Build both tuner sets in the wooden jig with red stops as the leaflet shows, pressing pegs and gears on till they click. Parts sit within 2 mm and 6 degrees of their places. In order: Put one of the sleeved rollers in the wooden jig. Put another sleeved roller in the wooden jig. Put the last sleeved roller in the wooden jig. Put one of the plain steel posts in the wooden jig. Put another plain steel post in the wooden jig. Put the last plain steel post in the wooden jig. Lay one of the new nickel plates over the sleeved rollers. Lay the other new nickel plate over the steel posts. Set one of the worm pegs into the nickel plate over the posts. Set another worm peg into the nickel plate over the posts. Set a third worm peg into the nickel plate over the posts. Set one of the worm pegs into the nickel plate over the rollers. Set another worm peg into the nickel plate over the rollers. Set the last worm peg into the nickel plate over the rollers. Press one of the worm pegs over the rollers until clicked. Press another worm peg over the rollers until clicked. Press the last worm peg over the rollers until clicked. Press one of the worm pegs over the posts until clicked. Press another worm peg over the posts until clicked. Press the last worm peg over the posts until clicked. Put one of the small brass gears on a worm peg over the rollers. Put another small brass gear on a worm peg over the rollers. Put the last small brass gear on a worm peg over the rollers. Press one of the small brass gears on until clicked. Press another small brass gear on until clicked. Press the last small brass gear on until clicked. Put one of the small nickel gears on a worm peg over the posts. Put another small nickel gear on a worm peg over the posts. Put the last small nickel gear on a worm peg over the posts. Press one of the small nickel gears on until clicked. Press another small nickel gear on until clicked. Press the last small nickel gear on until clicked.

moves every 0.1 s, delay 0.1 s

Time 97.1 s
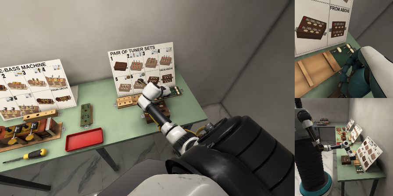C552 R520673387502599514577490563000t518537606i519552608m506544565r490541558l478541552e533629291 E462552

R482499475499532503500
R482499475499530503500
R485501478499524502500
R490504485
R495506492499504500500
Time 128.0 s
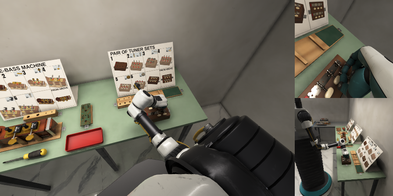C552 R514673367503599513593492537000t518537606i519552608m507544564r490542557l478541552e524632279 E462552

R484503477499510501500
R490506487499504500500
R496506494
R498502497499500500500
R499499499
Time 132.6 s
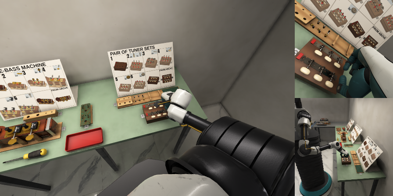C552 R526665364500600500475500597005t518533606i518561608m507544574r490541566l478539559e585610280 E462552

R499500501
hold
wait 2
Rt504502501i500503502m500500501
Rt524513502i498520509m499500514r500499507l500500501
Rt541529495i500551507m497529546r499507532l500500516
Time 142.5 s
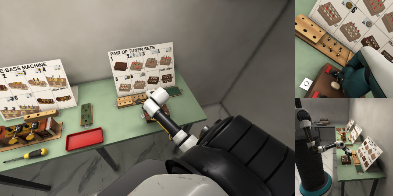C552 R504673376499600502475497597000t521544580i518544623m506544575r490540566l478539560e550630283 E462552

R500496497i499506502
R502491499i499507502
R511490502
R520492504i500499500
R522499505i500496499
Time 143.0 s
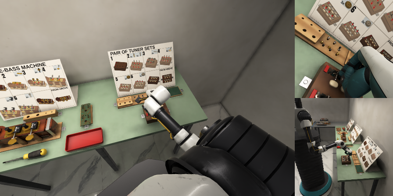C552 R507670375500600500475500597000t521544580i517552626m506544575r490540566l478539560e556628283 E462552

R516504504
R508506502
R502506500i500499500
R500507499
R500510498
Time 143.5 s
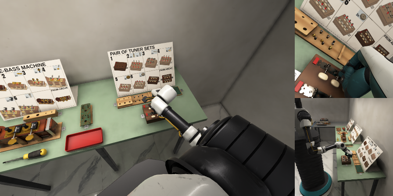C552 R512672377500600500475500597000t521544580i517547624m506544575r490540566l478539560e559626284 E462552

R501515496
R501519495
hold
R502519494
Ri499504501
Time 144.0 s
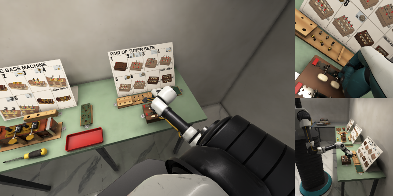C552 R512673378499600503475497597000t521544580i518545623m506544575r490540566l478539560e559626285 E462552

hold
Ri499506502
R501515493i499507503
R500507494
R500500496
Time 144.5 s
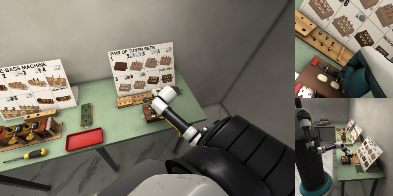C552 R512672378499600502475498597000t521544580i518545624m506544575r490540566l478539560e559626284 E462552

R499494498
R505490501i499505501
R515490504i499502500
R522495505i500499500
R520502504
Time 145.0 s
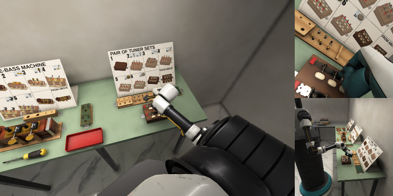C552 R517670377500600500475500597000t521544580i517548624m506544575r490540566l478539560e566622285 E462552

R512506503
R505507501i500499500
R500506500
R499508498i500499500
R500512497
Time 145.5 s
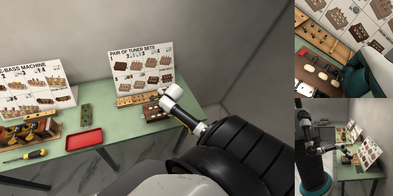C552 R521672379500600500475500597000t521544580i517547624m506544575r490540566l478539560e568621286 E462552

R501517496i500502501
R502519495
Ri499504502
Ri499504501
Ri499506502
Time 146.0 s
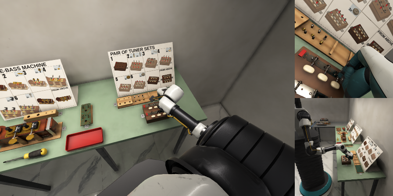C552 R521673381499600503474497597000t521544580i518544623m506544575r490540566l478539560e568621287 E462552

hold
R502517493i499507503
R502511494i499508503
R501503496i499508503
R500497497i499508502
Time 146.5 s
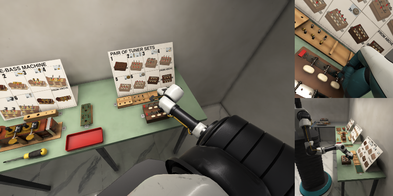C552 R521672380499600501475499597000t521544580i518546624m506544575r490540566l478539560e568621287 E462552

R498491499i499507502
R492489502
R485490504i500501500
R483495504i500498499
R485497504
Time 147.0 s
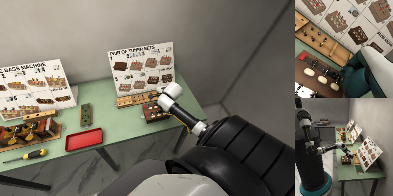C552 R517669380500600500475500597000t521544580i518547624m506544575r490540566l478539560e564622287 E462552

R491497503
Ri500502501
Ri500502501
hold
R499499499
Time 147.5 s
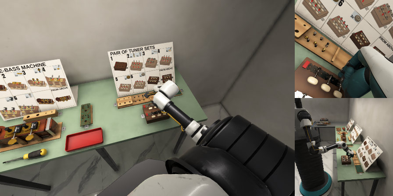C552 R515669381500600500475500597000t521544580i518547624m506544575r490540566l478539560e562623288 E462552

Rt500500502i499503501
Rt499498518i498517504
Rt497481538i497537504
Rt495458540i498543501l501500500
Rt496448523i500540495
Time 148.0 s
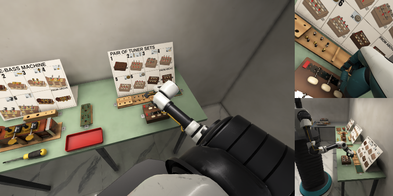C552 R515669381500600500475500597021t518527618i515582629m506544575r490540566l478539560e562624288 E462552

Rt498464505
Rt499483498
Rt499493498
hold
hold
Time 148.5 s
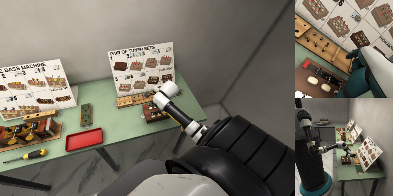C552 R515669381500600500475500597072t515488623i515606623m506544575r490540566l478539560e562624288 E462552

hold
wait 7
R496496500t500514502i500485502
R493495501t500517500i500482498
R487496503501499500500t500515497i500485495
R483500504t500510491i501486483
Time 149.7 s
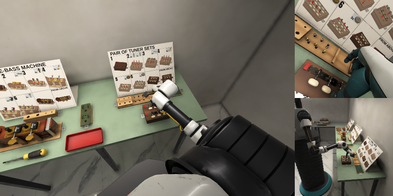C552 R513668381500600500475500597047t515504623i515587622m506544575r490540566l478539560e559624288 E462552

R480502504501498500500t501512484i501489486
R480502504t501510486i501490490
R481502504501498500500t501512491i501490497
R481501504t500510497i501488500
R480501504501498500500t501512499i500495500
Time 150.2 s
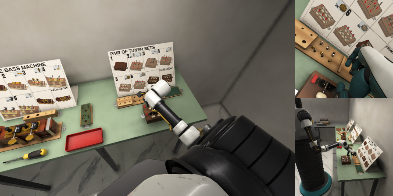C552 R503670384500600501472499596017t517523607i517567608m506544575r490540566l478539560e548628289 E462552

R481502504i501495500
R481502504500498500500
R481502504500498500500t499494500i500496499m500500499l500500499
R480501504501498500500t499496499i500495498m500500497r500500497l501500497
R480502503t501502500i499500500m501500500r500499500l501500500
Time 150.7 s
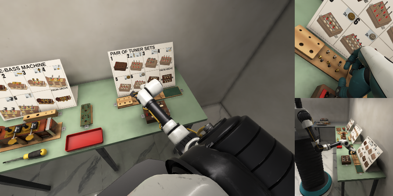C552 R494671386500600501469499595013t516525606i518563607m506544573r490540565l478539559e538629291 E462552

R481502503501499501500t501503500i500501501m500500501r500500501
R481502504501498501500t501504500
R481502504t500500499i500499500
R481502504501498500500t500502499i501496498m500500497r500500497l500500498
R482504503t500501501i500501500m500500501r500499500l500501500
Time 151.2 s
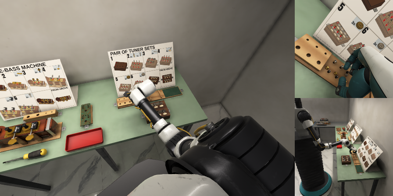C552 R485673389499600503467497594008t518529605i518562607m506543573r490540565l479539559e529628293 E462552

R483507503501498500500t500501501i500502500m500500501r500500501l500500501
R486511502i499502501l500500501
R489514501
R494516501
R496517500
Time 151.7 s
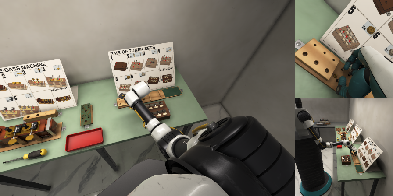C552 R479680391499600503465497594008t518530606i518564608m506543574r490540566l479539560e522627294 E462552

R499516499
R499514498
R500508499
hold
hold
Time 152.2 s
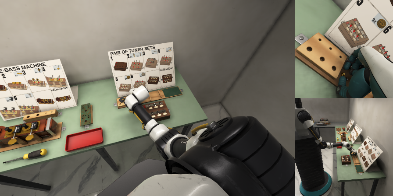C552 R479686391499600503465496594008t518530606i518564608m506543574r490540566l479539560e521627294 E462552

hold
hold
hold
R500497498
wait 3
Rt500505500i501495500
R500498499
Ri501495500
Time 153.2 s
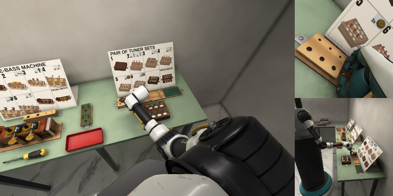C552 R479685390499600503465496594003t518534607i518560608m506543574r490540566l479539560e521627294 E462552

Ri501495500
Ri500495500
Rt499502500i500495500
Rt499503500i500495500
Rt500500499i500498499r500500499
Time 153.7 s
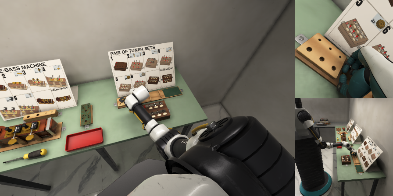C552 R479685390499600503465496594000t518535607i519555609m506543574r490540566l479539560e521627294 E462552

Rt500503497i501496497m500500497r500500497l500500498
Rl501500497
R500498499t500504498m500500497r500500497
R500490499t500503499i501497499m500500497r500500497l501500497
R501482498m500500497
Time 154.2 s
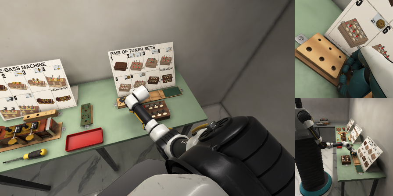C552 R479685390499600503465497594000t518534606i519554608m506543570r490540562l479539556e521627294 E462552

R505472493r500501498l500501499
R512469485499501500500i500497498l500501499
R522475474499503500500
R531485465498504499500
R538494458498505499500
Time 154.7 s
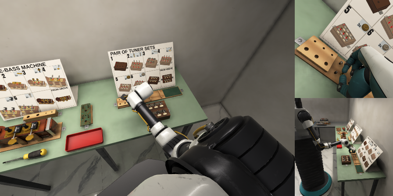C552 R487674382499600502468497595000t518534607i519554608m506543568r490541560l479540555e531630286 E462552

R540497456498506499500t500504498
R538499458498505500500t500505498i500496498m500501499r500501499
R534499462498504500500i501496498m500501498r500501498l500500499
R526501471m500501498l500501498
R517504480i501495497m500500498r499501498
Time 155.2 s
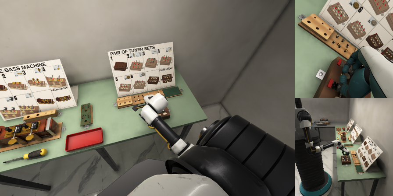C552 R504673362499600500475500597000t517535607i519554609m506545566r490542559l478541553e551631271 E462552

R508506490i501496497
R502508496t500503498i500497498r499500500
R499505500m500500501r500499501l500499501
Rt501503498m500500502r500499502
Rl501499502
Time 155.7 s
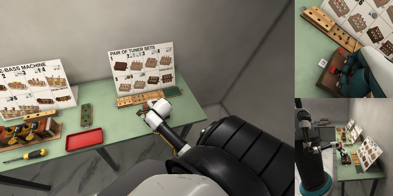C552 R506676360500600500475500597000t517534606i519554608m507544566r490541559l478540553e554631268 E462552

hold
hold
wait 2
R498500500
hold
hold
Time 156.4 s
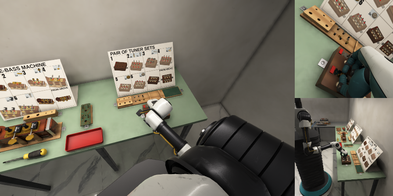C552 R506676361500600500475500597000t518534606i519554608m507544567r490541560l479540555e554631269 E462552

hold
Rt500502500i500498499
Rt500499500i500499500
Rt500498500i500502500
Rt500495500i499505500
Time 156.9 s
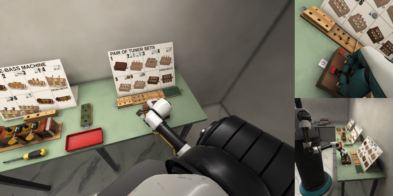C552 R506676361500600500475500597001t518534606i519554608m507544567r490541560l479540555e554631269 E462552

R499499500t500493501i499511500m500500502r500500502l500500501
Rt500496500i499508499m500499503l500500502
Rt499500500i500504500m500499504r500500503
Rt500502500m500500505l500500502
R499496501r500500502
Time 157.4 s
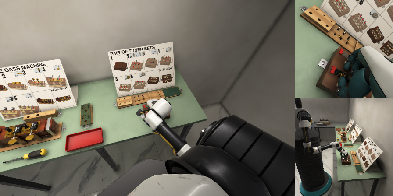C552 R506676361500600500475500597009t517529607i518564608m507543572r490541563l478540557e554631269 E462552

R498492502501501500500t500501500r500500502l500500502
R493491509501506500500
R486494520501514499500l501500501
R479498531501521499500r500499501
R474499539501527500500l501499501
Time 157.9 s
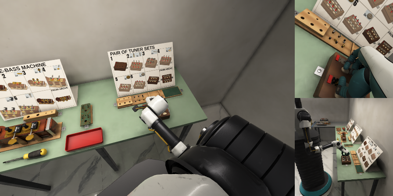C552 R502674368500600501491499600009t518530607i518564608m507544574r490541565l479540559e543632273 E462552

R471499542501529500500
R470498543501531500500
R472501540502529499500
R476506535502526499500
R483513525502519499500
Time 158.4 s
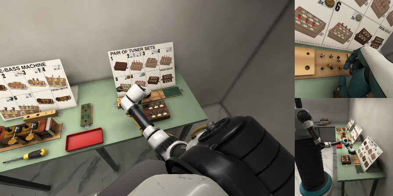C552 R489676389501600502541497591009t517530607i518564608m507544574r490540566l479539560e516627291 E462552

R490520515
R495523505
R498520501
R500512499
hold
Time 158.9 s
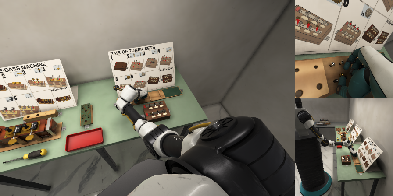C552 R487685392502600503546496589008t517530606i518564608m507544574r490540566l479539560e510623297 E462552

R500500499
hold
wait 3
R500498498500501500500
hold
hold
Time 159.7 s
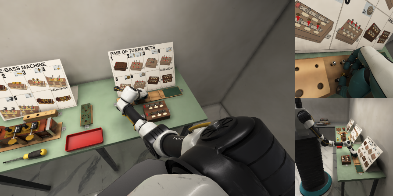C552 R487686392502600503546496589009t517530606i518564608m507544574r490540566l479539560e510623297 E462552

hold
Rt500505500i500495500
hold
Ri500494500
Ri501494500
Rt500501500i501494500
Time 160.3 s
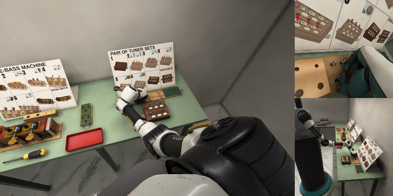C552 R487686392502600503546496589000t517535607i518557609m507544574r490540566l479539560e510623297 E462552

Rt500497500i500497499
R500498499t500500499i500498498l500500499
Rt501503497i501497497m500500497r500500497l500500497
R500494499t501503498l501500497
R500487498t501503499i501496499m500500497r500500497
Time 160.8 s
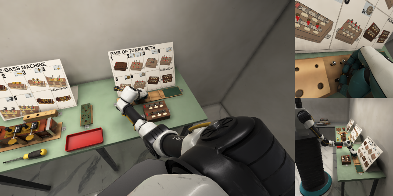C552 R487686392502600503546497589000t518535606i519555607m507544572r490540564l479539558e510623297 E462552

R502479496500497500500t500503499m500500497r500500497l501501497
R506471493500491500500m500500497
R514472486499485500500i500496498m500500497r500500497l500500498
R522478478499479500500m500500497r500501497l500501498
R529488470498474500500
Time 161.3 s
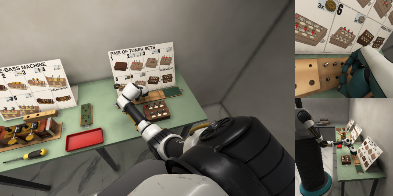C552 R490675388501600503534497594000t518535606i519554608m507544567r490540560l479540554e520628290 E462552

R533494466499471500500m500501498
R533496465499471500500
R534498464498471500500m500500499r500501499l500501499
R531498466498475500500
R529499468499482501500
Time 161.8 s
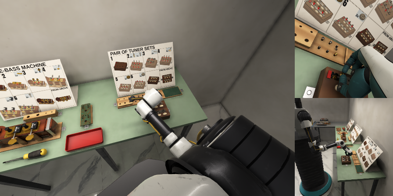C552 R506673372501600501487499599000t518535606i519554608m507545565r490541558l478541552e552630277 E462552

R522500475499491501500
R516502482
R509505490
R503507496
R500506499
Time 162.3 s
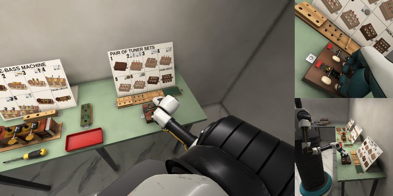C552 R514675363500600500475500597000t518535606i519554608m507544565r490542558l478542552e565626272 E462552

R499503500
hold
hold
R499499500
hold
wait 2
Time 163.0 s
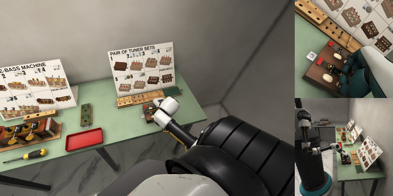C552 R515676363500600500475500597000t518535606i519554608m507544565r490542558l478542552e564626272 E462552

R498500501
hold
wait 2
Rt500502499i501498498
Rt501500500i500499500
Rt500498500i500502500
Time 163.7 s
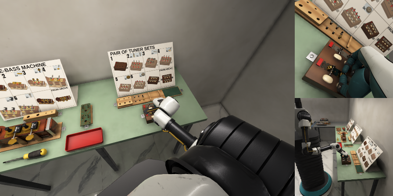C552 R514676363500600500475500597000t518535606i519554608m507544565r490542558l478542552e564626272 E462552

Rt500495501i499504500
Rt500492502i499510500m500500502r500500502l500499502
Rt500492502m500499505r500498503l500498504
Rt500493501m500499507r500499506l500500503
Rt500501499i500501499m500500506l500500503
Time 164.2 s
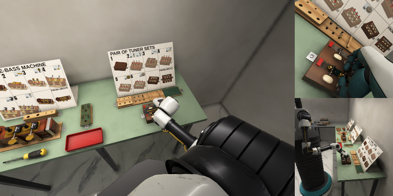C552 R514676363500600500475500597012t518527607i518564608m507544568r490540560l478540555e564626272 E462552

R498496501t500503499m499500504r500500504l500500502
R497492503t500504499
R491490512501500500500r500500502l500500502
R483493524m500500501
R475497537501500500500t500501500l501499502
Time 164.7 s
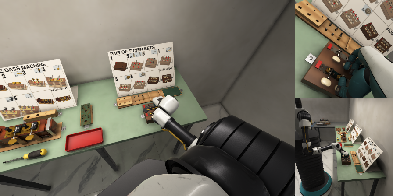C552 R512674366500600500475500597009t518530606i518564607m506543573r490540565l478540558e560627276 E462552

R469499546502500500500
R466500548
R468500546502500500500
R474506538
R482515525502500500500
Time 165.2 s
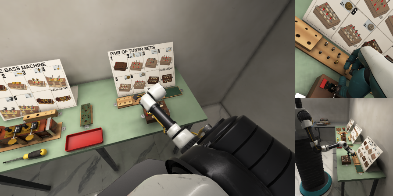C552 R499675388500600502475498597008t518531606i518564607m506543574r490540566l479539560e538628292 E462552

R490521513
R496520504
R500513500
R501506499
hold
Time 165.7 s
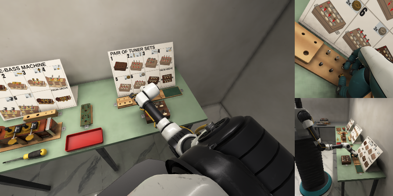C552 R495683393500600503475497597008t518531606i518564607m506543574r490540566l479539560e532627294 E462552

hold
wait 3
R500498497
hold
hold
hold
